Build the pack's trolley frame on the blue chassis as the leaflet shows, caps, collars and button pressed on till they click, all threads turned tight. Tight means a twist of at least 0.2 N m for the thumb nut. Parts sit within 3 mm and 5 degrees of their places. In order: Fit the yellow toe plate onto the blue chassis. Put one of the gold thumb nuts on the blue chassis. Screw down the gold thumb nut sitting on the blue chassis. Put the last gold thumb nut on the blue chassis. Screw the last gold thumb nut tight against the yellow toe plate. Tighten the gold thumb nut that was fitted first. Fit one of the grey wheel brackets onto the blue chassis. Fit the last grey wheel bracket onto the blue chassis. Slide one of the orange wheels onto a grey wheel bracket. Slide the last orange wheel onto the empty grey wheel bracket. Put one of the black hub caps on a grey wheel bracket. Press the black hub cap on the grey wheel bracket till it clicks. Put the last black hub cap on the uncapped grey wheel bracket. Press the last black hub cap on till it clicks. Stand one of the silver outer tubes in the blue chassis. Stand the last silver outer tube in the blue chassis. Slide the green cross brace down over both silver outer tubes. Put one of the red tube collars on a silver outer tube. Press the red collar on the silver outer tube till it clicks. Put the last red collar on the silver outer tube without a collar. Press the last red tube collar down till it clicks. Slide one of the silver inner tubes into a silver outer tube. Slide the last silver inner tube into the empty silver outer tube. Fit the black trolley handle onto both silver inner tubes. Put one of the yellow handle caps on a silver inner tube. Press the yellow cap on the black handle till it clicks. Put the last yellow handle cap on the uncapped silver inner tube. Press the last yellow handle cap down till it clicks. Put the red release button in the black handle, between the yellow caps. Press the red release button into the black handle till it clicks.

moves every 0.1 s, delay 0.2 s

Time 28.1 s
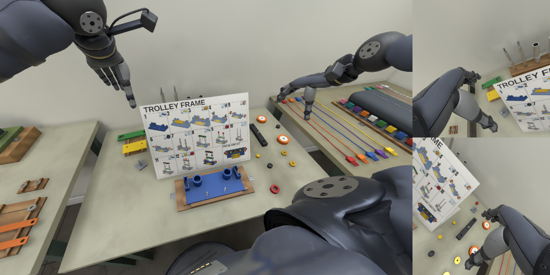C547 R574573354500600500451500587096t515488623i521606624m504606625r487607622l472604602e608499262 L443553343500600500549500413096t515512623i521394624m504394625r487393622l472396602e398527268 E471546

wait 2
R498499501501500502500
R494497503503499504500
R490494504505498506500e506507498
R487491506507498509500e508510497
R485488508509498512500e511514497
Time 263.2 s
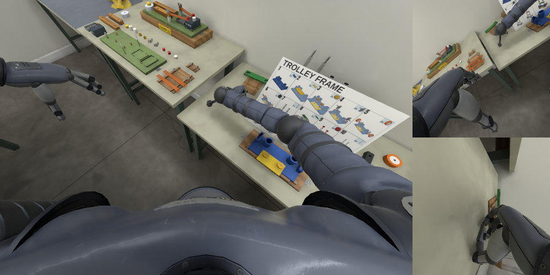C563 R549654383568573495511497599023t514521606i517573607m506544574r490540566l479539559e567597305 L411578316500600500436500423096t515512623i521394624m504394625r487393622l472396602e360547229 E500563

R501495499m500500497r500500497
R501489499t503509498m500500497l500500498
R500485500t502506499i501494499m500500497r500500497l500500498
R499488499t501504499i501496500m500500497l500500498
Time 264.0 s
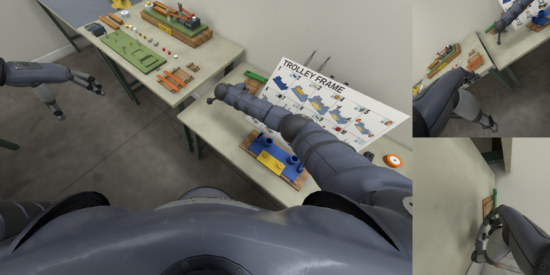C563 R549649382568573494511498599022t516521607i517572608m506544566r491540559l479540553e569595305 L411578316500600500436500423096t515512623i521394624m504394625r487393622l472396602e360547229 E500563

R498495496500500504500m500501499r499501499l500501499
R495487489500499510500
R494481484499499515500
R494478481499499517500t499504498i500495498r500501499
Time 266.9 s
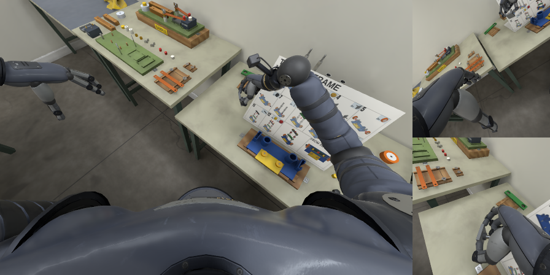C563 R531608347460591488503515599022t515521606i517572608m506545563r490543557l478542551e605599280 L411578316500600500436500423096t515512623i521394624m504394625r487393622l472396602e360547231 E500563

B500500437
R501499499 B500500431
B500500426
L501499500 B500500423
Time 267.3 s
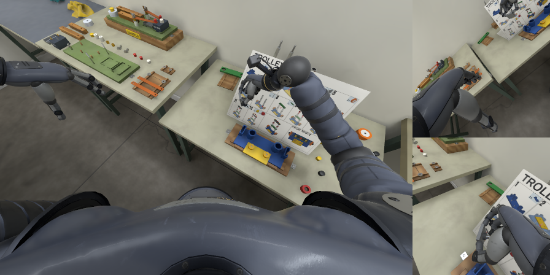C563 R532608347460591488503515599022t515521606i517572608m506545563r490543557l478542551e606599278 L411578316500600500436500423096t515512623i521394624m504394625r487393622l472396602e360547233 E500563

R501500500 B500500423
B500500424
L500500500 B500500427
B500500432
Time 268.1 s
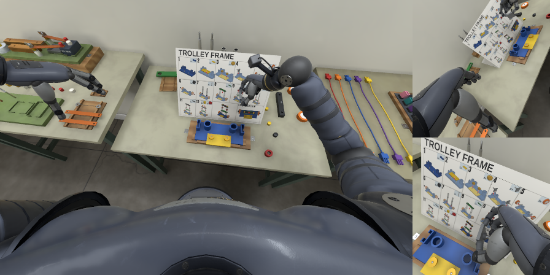C563 R532608347459591488503515599022t515521606i517572608m506545563r490543557l478542551e604599280 L411578316500600500436500423096t515512623i521394624m504394625r487393622l472396602e360547230 E500563

L499500499 B500500479
R499500500 B500500491
R498500500 L499500499
hold
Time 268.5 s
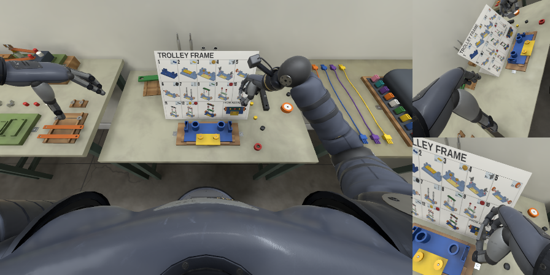C563 R532608347459591488503515599022t515521606i517572608m506545563r490543557l478542551e604599281 L411578316500600500436500423096t515512623i521394624m504394625r487393622l472396602e360547229 E500563

hold
hold
hold
R498510495499500505500
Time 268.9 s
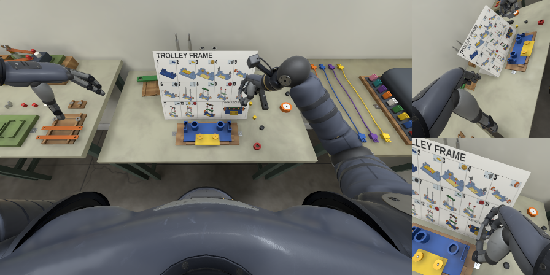C563 R531608347459591488503515599022t515521606i517572608m506545563r490543557l478542551e604599281 L411578316500600500436500423096t515512623i521394624m504394625r487393622l472396602e360547229 E500563

R496521489499501510500
R495528486499501513500
R495531484498501514500
R494534484498502515500
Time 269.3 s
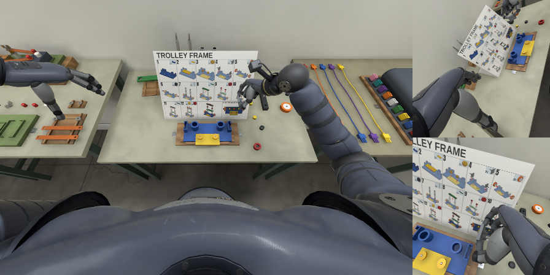C563 R530611346455588487502516599022t515521606i517572608m506545563r490543557l478542551e605602276 L411578316500600500436500423096t515512623i521394624m504394625r487393622l472396602e360547229 E500563

R494533485498502515500
R495528486498502513500
R497521489499502510500
R498512494
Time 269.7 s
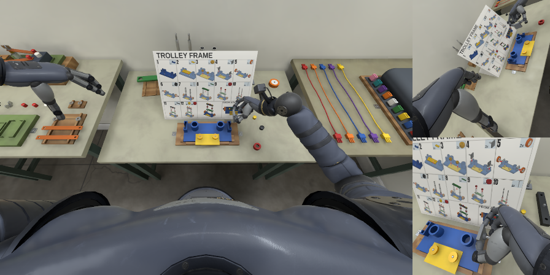C563 R527625339437576486501519598022t515521606i517572608m506545563r490543557l478542551e606609260 L411578316500600500436500423096t515512623i521394624m504394625r487393622l472396602e360547229 E500563

hold
hold
hold
hold
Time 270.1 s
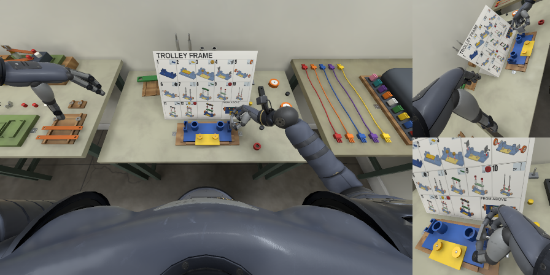C563 R525632336428568486500520598022t515521606i517572608m506545563r490543557l478542551e606611253 L411578316500600500436500423096t515512623i521394624m504394625r487393622l472396602e360547229 E500563

R499501500498500502500
R499502500497500503500
R500503501
R500504501499500500500
R500505500
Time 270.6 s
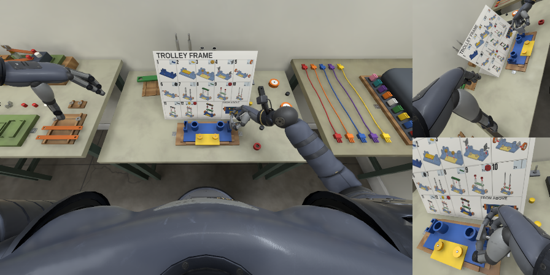C563 R525632335427566485500522597022t515521606i517572608m506545563r490543557l478542551e606611253 L411578316500600500436500423096t515512623i521394624m504394625r487393622l472396602e360547229 E500563

R500504499
R498502500
R496501501
R497501503503500500500
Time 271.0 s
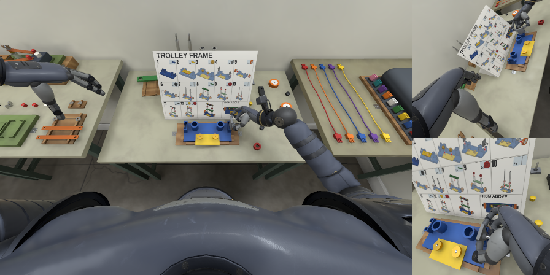C563 R525634336427566484500523597022t515521606i517572608m506545563r490543557l478542551e606611253 L411578316500600500436500423096t515512623i521394624m504394625r487393622l472396602e360547229 E500563

R499501504506500500500
R501501504508500500500
R501501504508500500500
R500502502508500500500
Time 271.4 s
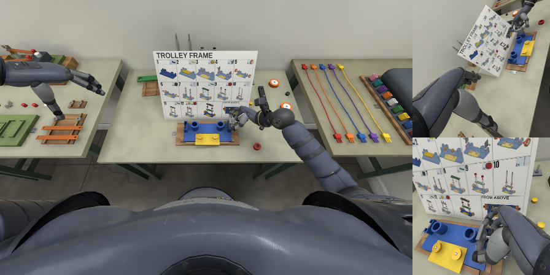C563 R524635337427567486500520598022t515521606i517572608m506545563r490543557l478542551e605612253 L411578316500600500436500423096t515512623i521394624m504394625r487393622l472396602e360547229 E500563

R500504499509501500500
R500505498509501500500t499504499i501495498
R500506498507500501500t498505499i501494498
R501506498506500501500t499504499i501495498m500500499r500500499
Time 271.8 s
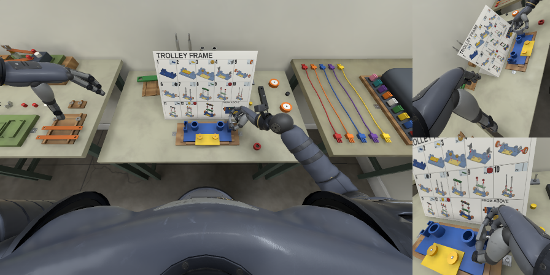C563 R524636338427568494500508600022t515521606i517572608m506545563r490543557l478542551e604613249 L411578316500600500436500423096t515512623i521394624m504394625r487393622l472396602e360547229 E500563

R501506499504500500500i501496499
R501505499
R500506500m500500501r499500500
R500506500
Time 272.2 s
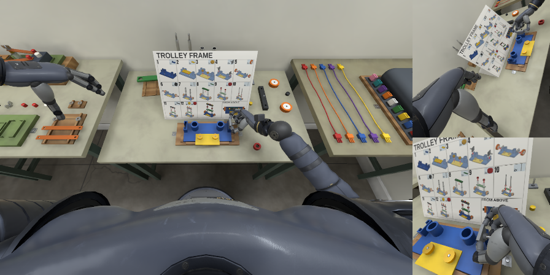C563 R524638337426568502500497600022t514521607i517572607m506545563r490543556l478542551e604614245 L411578316500600500436500423096t515512623i521394624m504394625r487393622l472396602e360547229 E500563

R500503500
hold
hold
R500500500t500502499i500498499
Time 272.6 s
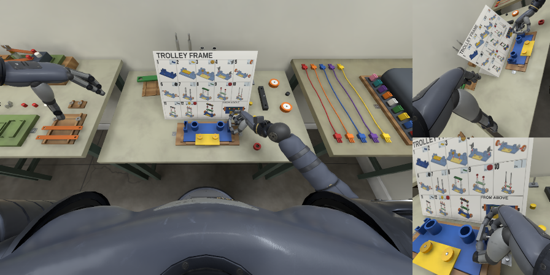C563 R524640337426568502500497600022t514521607i517572607m506545564r490543556l478542551e604614244 L411578316500600500436500423096t515512623i521394624m504394625r487393622l472396602e360547229 E500563

Rt500501500i500499500
Rt500498500i500501500
R500500500499501500500t499497500i500502500
Rt498496500i500504500
R501498500t500496501i499505500m500499502r500499502l500499501
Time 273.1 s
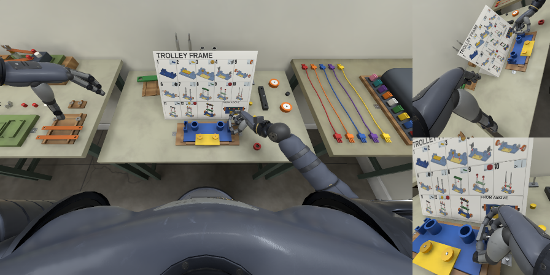C563 R524640337426568502500497600023t514521607i517573607m506545564r489543556l478542551e604614244 L411578316500600500436500423096t515512623i521394624m504394625r487393622l472396602e360547229 E500563

R506491499t502497500m500499505r500498503l501498503
R511484499m500500506r501497504l501498505
R513481500501499500500m500500506r500499506
R511482500t501500500m500500505
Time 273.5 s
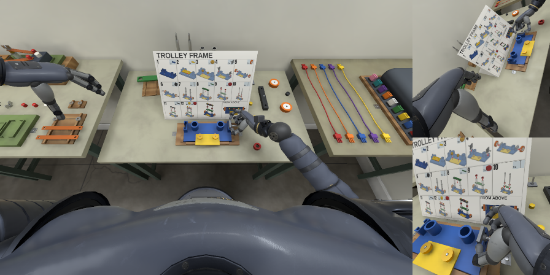C563 R525639337426568502501498600030t514516607i516578607m506544566r490542558l478541552e605613244 L411578316500600500436500423096t515512623i521394624m504394625r487393622l472396602e360547229 E500563

R507489500m500499504r500500504l500500502
Rl500500502
Rr500500502
Rl500500502
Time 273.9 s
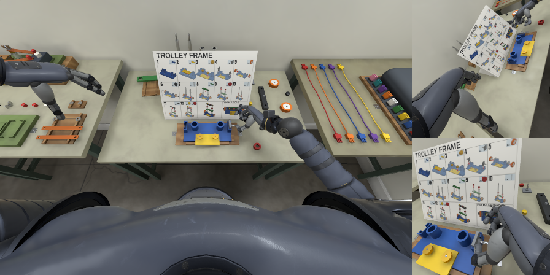C563 R530632337426568502500497600030t516516607i516578607m506544573r490541564l479539557e610609245 L411578316500600500436500423096t515512623i521394624m504394625r487393622l472396602e360547229 E500563

R502500500500499499500r500500501
R514497500500497497500
R528495501500494494500l501500501
R541493502501490491500
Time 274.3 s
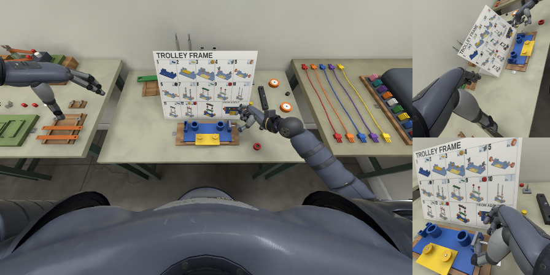C563 R531632337427568501499497600030t516516607i516578607m506543574r490540566l478539559e610609245 L411578316500600500436500423096t515512623i521394624m504394625r487393622l472396602e360547229 E500563

R549491502501488489500
R552491501501488488500
R552491501502488489500
R551491501503488489500
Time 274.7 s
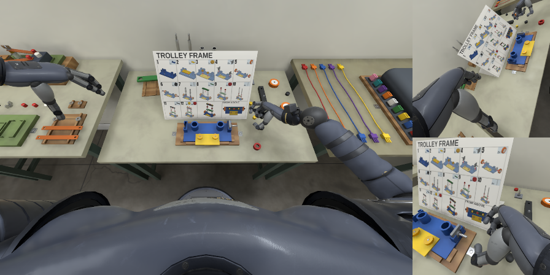C563 R547630337436577493486497599030t516516607i516578607m506543574r490540566l479539560e623594247 L411578316500600500436500423096t515512623i521394624m504394625r487393622l472396602e360547229 E500563

R551491501503488489500
R551491500504488489500
R551491500504488489500
R551492500504488489500
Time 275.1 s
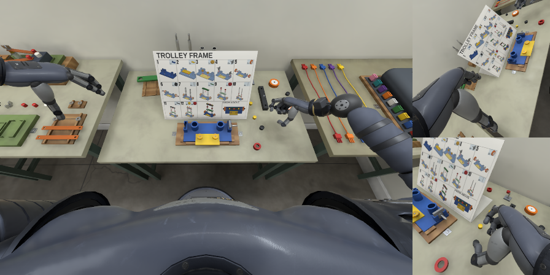C563 R570626337452587487469497595030t516516607i516578607m506543574r490540566l479539560e630580247 L411578316500600500436500423096t515512623i521394624m504394625r487393622l472396602e360547229 E500563

R551492500505488489500
R552492500506488489500
R551492500506487489500
R551492500507488490500
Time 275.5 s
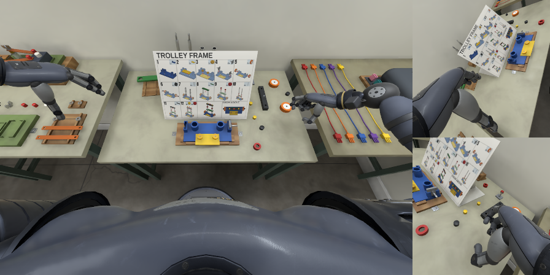C563 R596622337471595486450497586030t516516607i516578607m506543574r490540566l479539560e633573246 L411578316500600500436500423096t515512623i521394624m504394625r487393622l472396602e360547229 E500563

R549493499507489491500
R540495499505490492500
R528496500504493494500
R514498500
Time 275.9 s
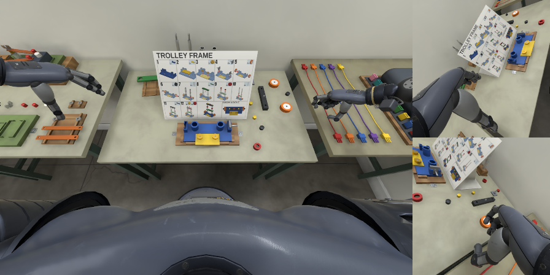C563 R618619337487599493435497576030t516516607i516578607m506543574r490540566l479539560e634570246 L411578316500600500436500423096t515512623i521394624m504394625r487393622l472396602e360547229 E500563

hold
hold
hold
R500500500500499500500 B501500503
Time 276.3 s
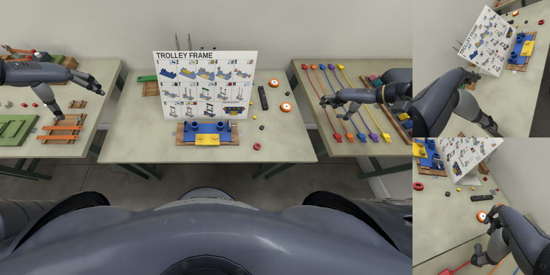C563 R624618337491599495432498573030t516516607i516578607m506543574r490540566l479539560e634570247 L411578316500600500436500423096t515512623i521394624m504394625r487393622l472396602e360547229 E500563

B506500513
R499500500500500500500 B512500529
R498500502 L499501501 B517501544
R498500503 B522501555
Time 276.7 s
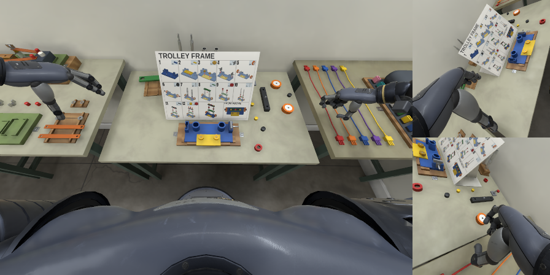C563 R624618338491599495431497573030t516516607i516578607m506543574r490540566l479539560e634570248 L411578316500600500436500423096t515512623i521394624m504394625r487393622l472396602e360547230 E500563

R498500502 L498501500 B526501563
B528502569
L499500500 B529502573
B529502571
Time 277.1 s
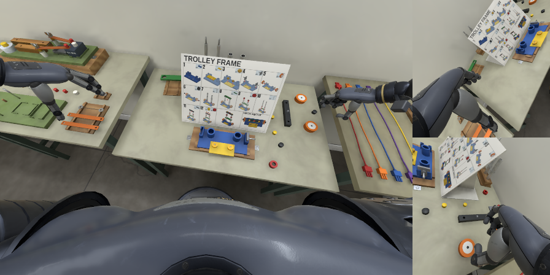C563 R624618338491599495432497573030t516516607i516578607m506543574r490540566l479539560e634570243 L411578315500600500436500423096t515512623i521394624m504394625r487393622l472396602e360547231 E500563

B528502565
B525501559
B520501549
B515501538
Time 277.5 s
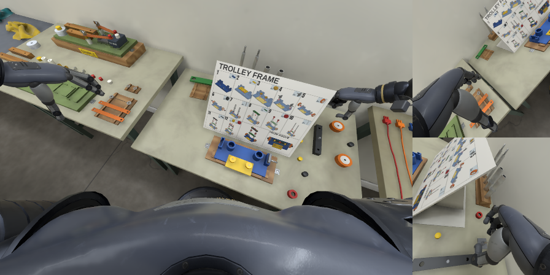C563 R624618338491599495432498573030t516516607i516578607m506543574r490540566l479539560e634570243 L410578315500600500436500423096t515512623i521394624m504394625r487393622l472396602e360547230 E500563

R501499498 L501499499 B509501524
R501499498 B504500508
R502500498 L502499500
hold
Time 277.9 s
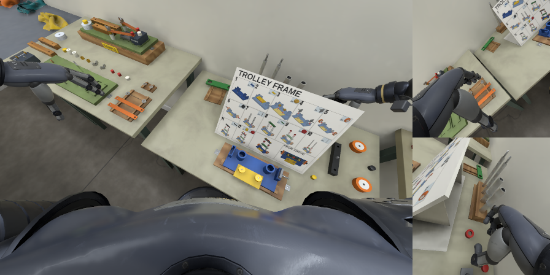C563 R624618338491599494432498573030t516516607i516578607m506543574r490540566l479539560e634570247 L411578315500600500436500423096t515512623i521394624m504394625r487393622l472396602e360547228 E500563

hold
hold
R501501500
R510505499502497498500
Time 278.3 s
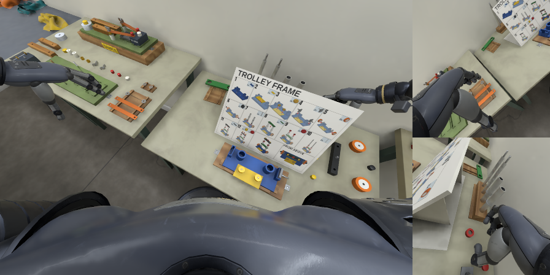C563 R624619338491599495432498573030t516516607i516578607m506543574r490540566l479539560e634570248 L411578316500600500436500423096t515512623i521394624m504394625r487393622l472396602e360547229 E500563

R520510497505494496500
R527514497507491494500
R528519498508490493500
R527526498509489492500
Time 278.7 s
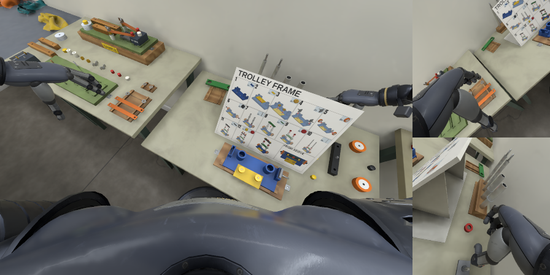C563 R630621337495600499427497568030t516516607i516578607m506543574r490540566l479539560e634571247 L411578316500600500436500423096t515512623i521394624m504394625r487393622l472396602e360547229 E500563

R525532498509489493500
R522537498508490494500
R518538499507492495500
R513531499505494496500
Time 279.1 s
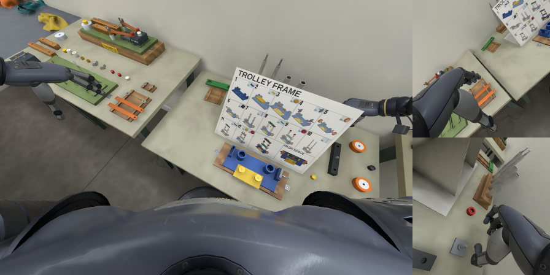C563 R641631337503599511418497557030t516516607i516578607m506543574r490540566l479539560e632577249 L411578316500600500436500423096t515512623i521394624m504394625r487393622l472396602e360547229 E500563

R509521499503496497500
R504511499
R501503500
hold
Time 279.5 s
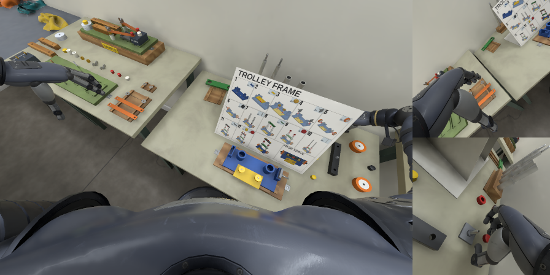C563 R647646336507598519413497548030t516516607i516578607m506543574r490540566l479539560e628584252 L411578316500600500436500423096t515512623i521394624m504394625r487393622l472396602e360547229 E500563

hold
R501510501
R502520502
R501523503
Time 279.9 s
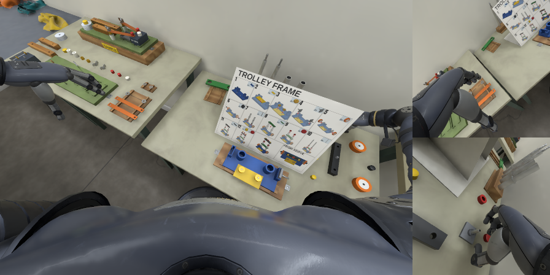C563 R647646337508598519413497548030t516516607i516578607m506543574r490540566l479539560e628584253 L411578316500600500436500423096t515512623i521394624m504394625r487393622l472396602e360547229 E500563

R501520503
R501512501
R500505500
R500505500500499500500t500505500i500495500
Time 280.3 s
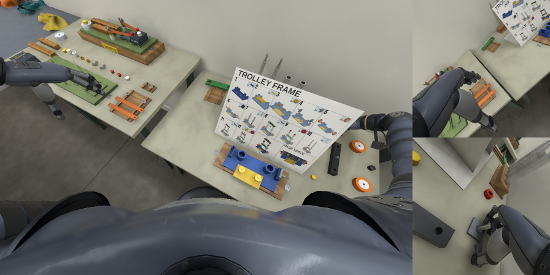C563 R648654338507598519413497548030t516516607i516578607m506543574r490540566l479539560e624588258 L411578316500600500436500423096t515512623i521394624m504394625r487393622l472396602e360547229 E500563

Rt501505500
Ri500495500
Rt501504500i501495500
hold
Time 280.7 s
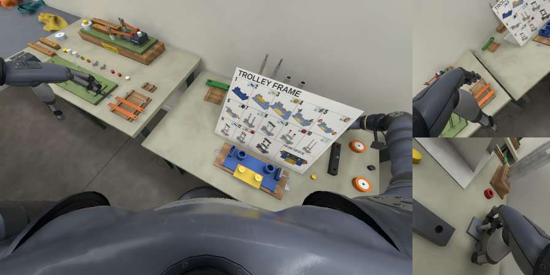C563 R648655338508598520412498548024t516520606i516575607m506543574r490540566l479539560e624588259 L411578316500600500436500423096t515512623i521394624m504394625r487393622l472396602e360547230 E500563

Rt500499500i500499500
Rt500503499i500496499m500500499r500500498l500500498
Rt501507499i501493498m500500497r500500497
R500500499t501508499i501492498l501500497
R500494499t501509499i501491498m500500497r500500497
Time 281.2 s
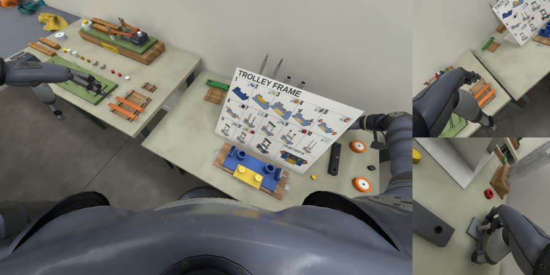C563 R648655338508598520412497548022t516520606i517572607m506543573r490540565l479539559e624588259 L411578316500600500436500423096t515512623i521394624m504394625r487393622l472396602e360547229 E500563

R500488500i501492498m500500497r500500497l501501497
R500485500t501505499i501495499m500500497
R499488500i501496499m500500497r500500497l500500498
R499494500m500500497l500500498
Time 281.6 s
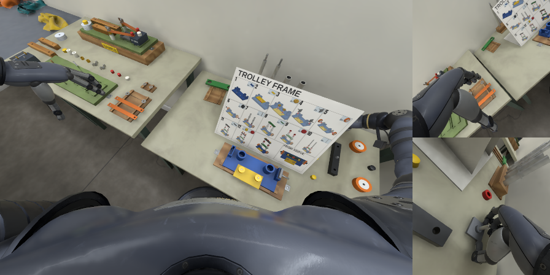C563 R648652338508598519412498548022t516521607i517571607m506543570r490540562l479540556e625587257 L411578316500600500436500423096t515512623i521394624m504394625r487393622l472396602e360547229 E500563

Rt500504499i500496499m500500497r500501497l500500498
Rm500500497l500501498
hold
R497495501m500501499r499501499l500501499
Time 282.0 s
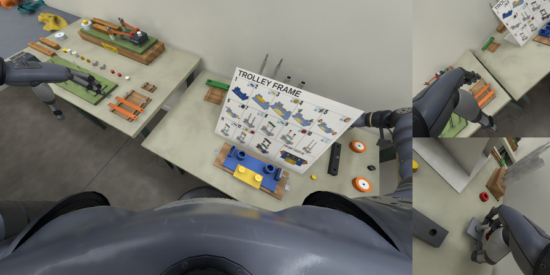C563 R648649338508598519412497548022t517521607i517572607m506543566r490540559l479540553e626586256 L411578316500600500436500423096t515512623i521394624m504394625r487393622l472396602e360547229 E500563

R492487504500499499500e505492494
R486475507501497497500
R478464510502496497500
R472458512502495497500
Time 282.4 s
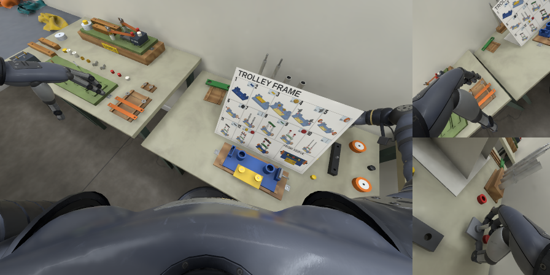C563 R646646339509598520412499547022t516521607i517572608m506544564r490542557l478541552e627585255 L411578316500600500436500423096t515512623i521394624m504394625r487393622l472396602e360547229 E500563

R470456513503495496500
R470457512503496496500r500501499
R469458511503496497500t500505498i501495498m500501499
R467458511503496497500t500504499i501496499
